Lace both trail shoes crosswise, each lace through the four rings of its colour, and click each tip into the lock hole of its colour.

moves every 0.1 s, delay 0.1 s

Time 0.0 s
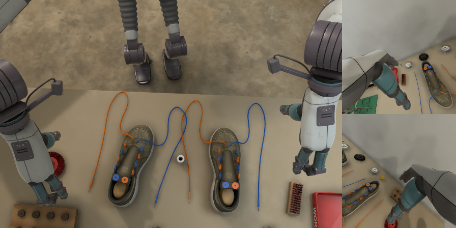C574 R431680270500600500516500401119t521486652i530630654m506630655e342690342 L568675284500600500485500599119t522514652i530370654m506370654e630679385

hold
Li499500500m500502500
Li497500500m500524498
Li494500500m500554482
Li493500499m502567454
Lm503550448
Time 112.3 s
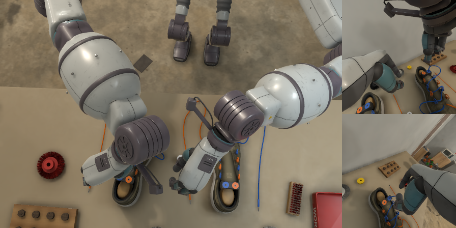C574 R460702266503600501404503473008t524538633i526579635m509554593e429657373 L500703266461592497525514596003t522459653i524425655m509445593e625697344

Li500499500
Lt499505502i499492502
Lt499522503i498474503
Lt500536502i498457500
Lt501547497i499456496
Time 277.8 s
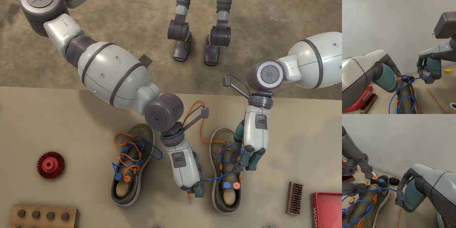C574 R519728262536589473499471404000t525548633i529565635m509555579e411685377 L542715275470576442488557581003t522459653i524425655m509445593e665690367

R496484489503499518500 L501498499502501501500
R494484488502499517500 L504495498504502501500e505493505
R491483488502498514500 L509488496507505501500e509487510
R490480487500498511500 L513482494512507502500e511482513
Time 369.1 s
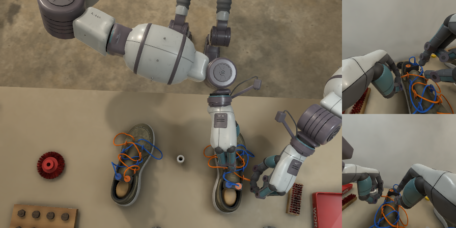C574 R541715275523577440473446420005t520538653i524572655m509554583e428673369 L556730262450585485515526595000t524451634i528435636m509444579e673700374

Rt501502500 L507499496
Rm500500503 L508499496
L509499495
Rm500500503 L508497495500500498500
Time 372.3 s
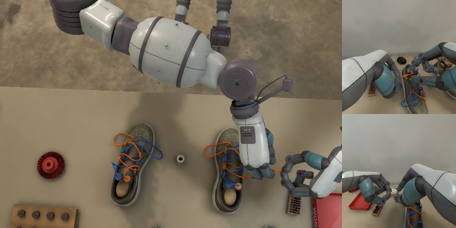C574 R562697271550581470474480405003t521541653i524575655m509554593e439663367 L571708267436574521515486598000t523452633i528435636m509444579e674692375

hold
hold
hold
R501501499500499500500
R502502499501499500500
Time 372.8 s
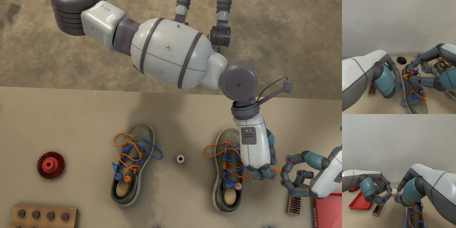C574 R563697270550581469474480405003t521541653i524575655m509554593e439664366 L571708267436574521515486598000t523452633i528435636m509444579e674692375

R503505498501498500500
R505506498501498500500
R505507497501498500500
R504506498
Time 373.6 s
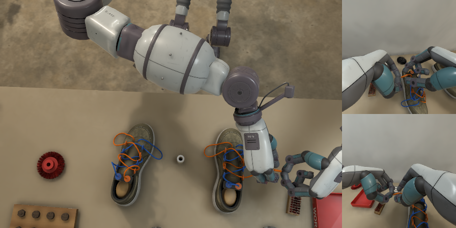C574 R566701269551582473478482404003t521541653i524575655m509554593e441666365 L571708267436574521515486598000t523452633i528435636m509444579e674692375

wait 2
Rt500502500i500499500
Rt500505500i500496500
Rt500505500
Rt500505500i500495500
Rt500505500i500495500
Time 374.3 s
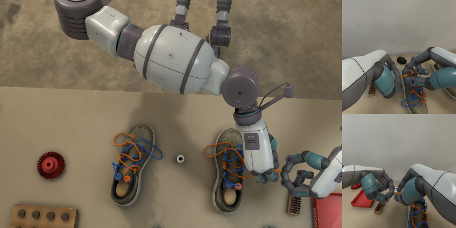C574 R565701269551581473478482404000t521544653i524573655m509554593e441666365 L571708267436574521515486598000t523452633i528435636m509444579e674692375

Rt500503500i500495500
Rt500501500i500498500
Rt501507498i501493498m500500498
Rt501512496i502489496m500499496
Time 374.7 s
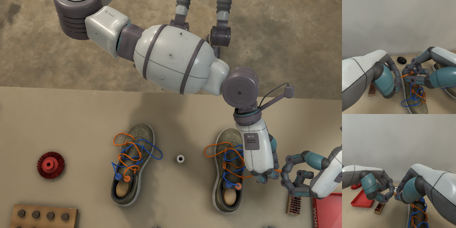C574 R565701269551581473478482404000t521546654i524570656m509554593e441666365 L571708267436574521515486598000t523452633i528435636m509444579e674692375

Rt501515495i502486495
Rm500500496
Rm500500496 Lt502496498i501503499
Rm500500496 Lt500499499i500501499
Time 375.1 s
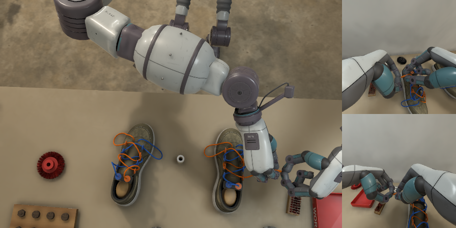C574 R565701269551581473478482404000t521548653i525568655m509553589e441666365 L571708267436574521515486598000t523452633i528435636m509444579e674692375

Rm500500496 Lt500501500i500499500
hold
Rm500500496 Lt500501500i500499500
Lt500504500i499495500m500501506
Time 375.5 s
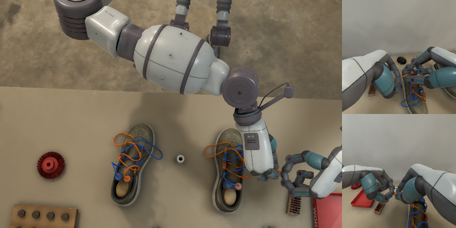C574 R565701269551581473478482404000t520548653i525568655m509554584e441666365 L571708267436574521515486598000t524452634i528434636m509444579e674692375

Rm500500497 Lt500507500i499492499m500502509
Rm500501498 Lt500507500i499491500m500501510
Lt500504500i499494500m500500507
Rm500502498 Lt501500500m500499505
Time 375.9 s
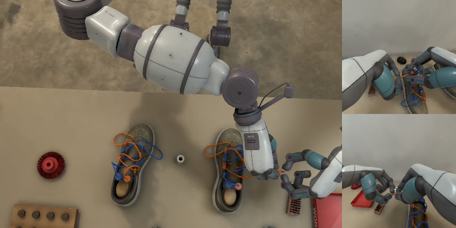C574 R565701269551581473478482404000t520548653i525568655m509554581e441666365 L571708267436574521515486598000t524457634i527429636m509446585e674692375

L501500500
L503500500m499500502
L505499499
R499500499501501502500e504492501 L507499495500501501500
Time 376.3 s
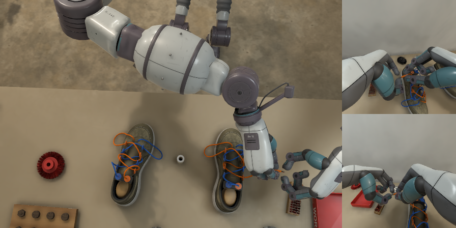C574 R565701269551581473478482404000t520548653i525568655m509556579e441666365 L571708267436574521515486598004t524459634i526424636m509445592e674693375

R497500497502502506500 L509499489500501502500m500500501
R494500495504503512500 L508500481501502503500
R492501492506504517500 L506501474501503504500
R490501490507505519500 L503503469501503505500
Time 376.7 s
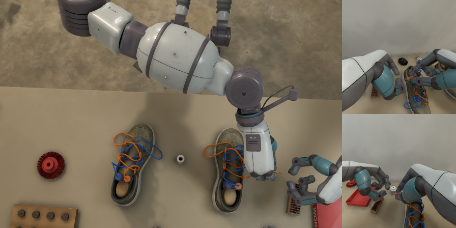C574 R564702268543587474477483404000t520548653i525568655m509556579e445662365 L575707263435572522517486597003t524458634i526424636m508446593e672694373

R489502490507506520500 L503503467501503505500e477504479
R489502490507506522500 L503502467500503505500e475503478
R489501490506506522500 L503502469500503505500e472505476
R490502490506506522500 L503503470501503505500e470504477
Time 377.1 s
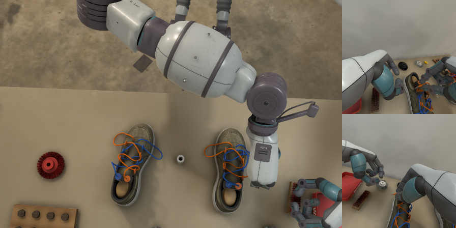C574 R557703264514597482474486405000t520548653i525568655m509556579e460653364 L576708249431567527524486596003t524458634i526424636m508446593e662696364

R490504490506505522500 L502502472501503505500
R492506492505504522500e540507495 L501502479500502503500
R493507494504503522500e536518492 L501501488500501502500
R494511497504501522500e531524491 L501499495
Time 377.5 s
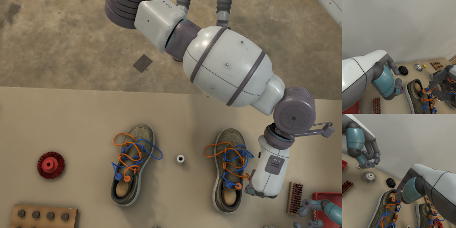C574 R552705260481598491471485405000t520548653i525568655m509556579e478652363 L577709238428562532529486595003t524458634i526424636m508446593e649697354

R495512499503500521500e525525492
R495511499501500515500e515520494
R494509500501500509500e506513496
R494506500e499509497
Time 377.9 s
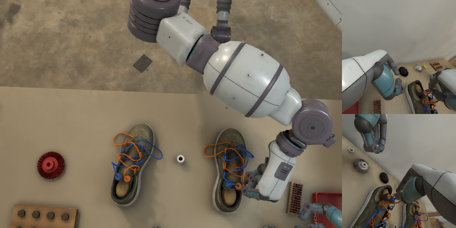C574 R548709260455589495475483405000t520548653i525568655m509556579e488662359 L577708236427561532530486594003t524458634i526424636m508446593e647697353

R497503500e497509497
R499503501
R500502500500500501500
hold
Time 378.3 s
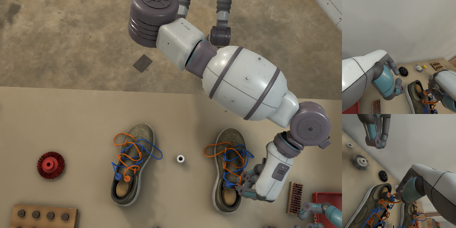C574 R546711260452588496475482405000t520548653i525568655m509556579e487665358 L577709237427561532530486595003t524458634i526424636m508446593e647697353

hold
hold
R501501500498500502500
R502502500497500504500e504506498
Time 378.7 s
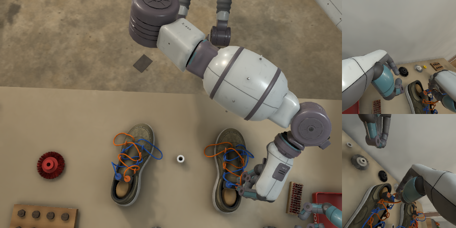C574 R546710260451587496476482405000t520548653i525568655m509556579e487665358 L577708236427561532530486595003t524458634i526424636m508446593e647697353

R504503501496500506500e505514496
R504504501495500507500e505516496
R503506501496500506500e505513496
R502506500e503510498
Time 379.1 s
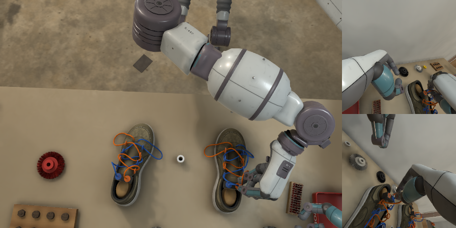C574 R547711260445583491477475406000t520548653i525568655m509556579e489670357 L577708236427561532530486595003t525458634i526424636m508446593e647697353

R501505500e502507498
R500505501500500501500
R500504501
R500505500
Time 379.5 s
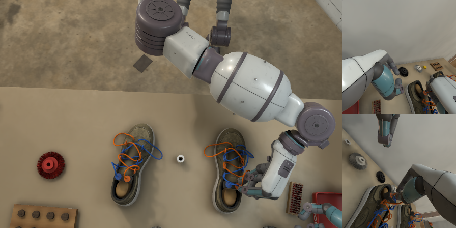C574 R548713260442581490478472406000t520548653i524568655m509556579e490673356 L577708236427561532530486595003t525458634i526424636m508446593e647697353

hold
R500500499
hold
hold
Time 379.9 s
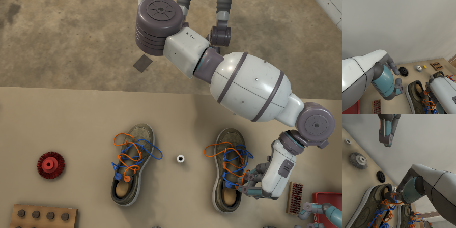C574 R548714260442581490478472406000t520548653i524568655m509556579e490673356 L577708236427561532530486595003t525458634i526424636m508446593e647697353

hold
hold
hold
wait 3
R499500500t503513496i502488496
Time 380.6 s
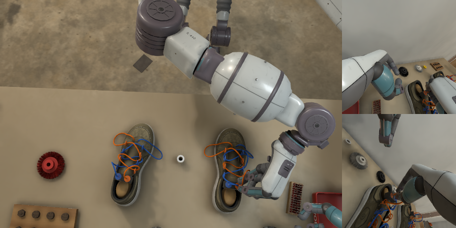C574 R548714260442581490478472406000t520548653i524568655m509556579e490673356 L577708236427561532530486595003t524458634i526424636m508446593e647697353

Rt502507497i501493497m500499503
Rt502499499i500501499m500498509
Rt501493500i499506500m500500510
Rt501493500i499507500m500500510
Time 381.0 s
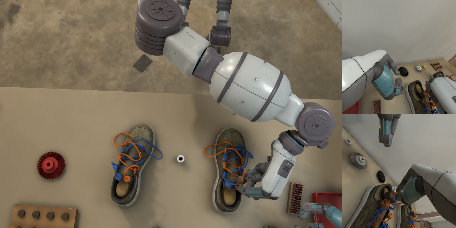C574 R548714260442581490478472406000t520548653i524569655m509555582e490673356 L577708236427561532530486595003t525458634i526424636m508446593e647697353

Rt501493500i499506500m500500507
Rt501497500i500502500
Rt500500501
R501499500t500501500
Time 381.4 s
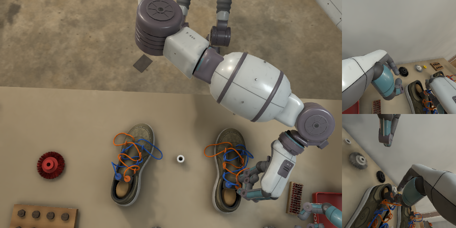C574 R548714260442581490478472406004t521540653i524576655m509554593e490673356 L577708236427561532530486595003t524458634i526424636m508446593e647697353

R503496501t500501500
R506491501
R511485502
R512480503500500498500 L500499503499500499500
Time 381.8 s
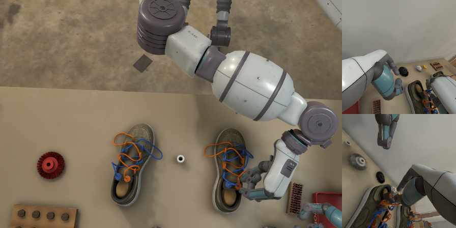C574 R549711260442581490478472406003t521541653i524575655m509554593e491672357 L577708236427561532530486595003t525458634i526424636m508446593e647697353

R503478505501498493500 L501496510498498497500
R489479507502496488500 L501492519496497495500
R473479509503494481500 L500486530493495492500
R463481511504492475500 L499484537491494490500
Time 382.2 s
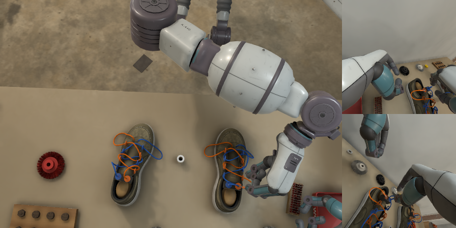C574 R550703262453588489479477405003t521541653i524575655m509554593e487667357 L578707242430566526526489596003t524458634i526424636m508446593e654696358

R457483512504492473500 L496485538490495488500e537483532
R457488512503493474500 L488487533491496485500
R456497512501494476500e422529514 L474492522494498481500
R454505512498496478500 L460497511496500476500
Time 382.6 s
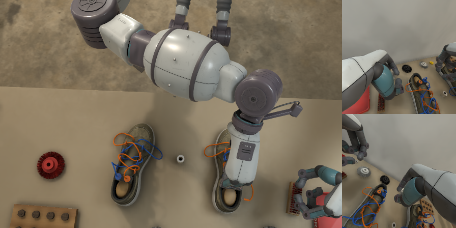C574 R534696268490599489484488402003t521541653i524575655m509554593e452671360 L575701257444582510517499599003t525459634i526424636m508446593e669690371

R452511512497497479500 L449499504498501473500
R453512513496497479500 L445500501498501472500e452467468
R456512513496498481500 L447501501498501473500e447464470
R462511512496498483500 L454504502498500476500
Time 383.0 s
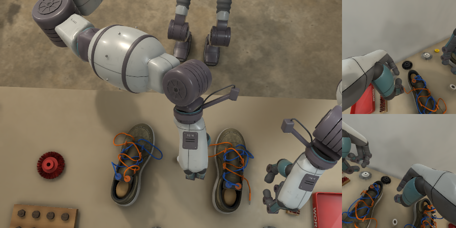C574 R516700273520597484485487402003t521541653i524575655m509554593e421686370 L555702258479598506517497599003t525458634i526424636m508446593e656677361

R474509508497499488500 L470511501498500483500
R486503503499499493500 L484514500499500490500
L496515500
R501501500500500500500 L500511500
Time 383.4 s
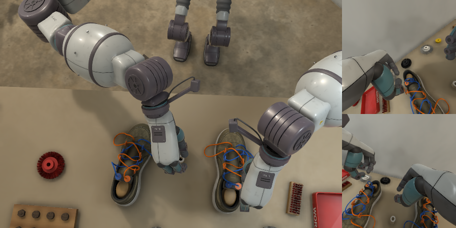C574 R506703276535592481484486402003t521541653i524575655m509554593e406697380 L545707259501600504516496599003t525459634i526424636m508446593e640670354

hold
L499501500
hold
hold
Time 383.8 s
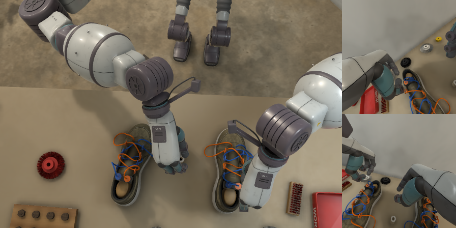C574 R506703276535592481484485402003t521541653i524575655m509554593e406697380 L545709259501600504516496599003t525459634i526424636m508446593e640671353

L507503499499501503500
L516505499498501506500
L527509498496500509500e533514516
L533514498495500512500
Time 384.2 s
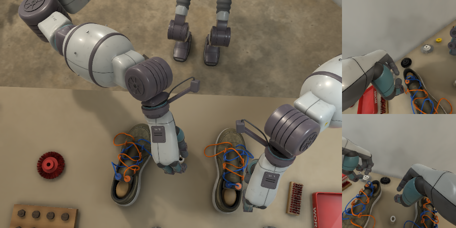C574 R506703276535592481484485402003t521541653i524575655m509554593e405697380 L549710258495600502517499599003t525459634i526424636m508446593e644673355

L532521498495501513500
L527527498496501512500
L520533498496501511500
L515537498496501511500e524526517
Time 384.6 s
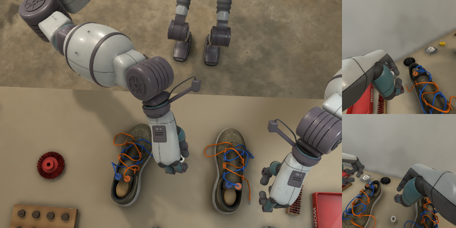C574 R507703276535592481484485402003t521541653i524575655m509554593e406697380 L561720257478597495517509598003t525458634i526424636m508446593e660683364

L513538499496501510500e521522517
L513536500496501509500e518521516
L511528500497500508500
L508520500499500506500
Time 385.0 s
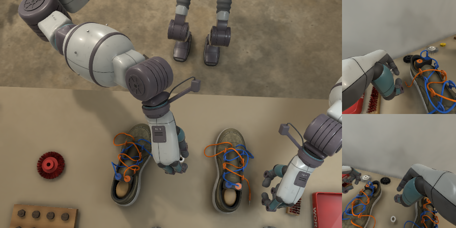C574 R507703276535592481484485402003t521541653i524575655m509554593e405696381 L566735257464593490517517597003t525459634i526424636m508446593e669693371

L503509499
hold
L499500500
hold
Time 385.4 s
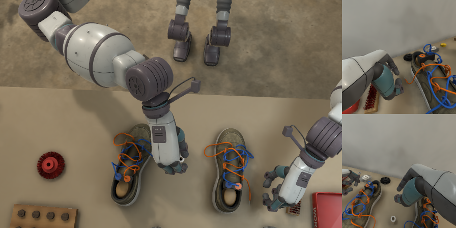C574 R506703276535592481484485402003t521541653i524575655m509554593e405697381 L567739256461591490516518597003t525459634i526424636m508446593e672697373

L500501500499500499500
L498502501498500497500
L495505503497500494500
L490508505494501489500
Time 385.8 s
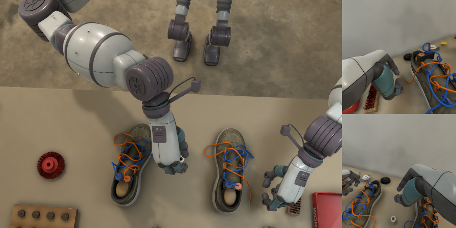C574 R507703276535592481484485402003t521541653i524575655m509554593e406697381 L566739256464592488517519597003t525459634i526424636m508446593e671697373

L487511505492501486500
L486512505492501485500e491497491
R500500500 L488513504493500486500e491497491
L490512502495499489500
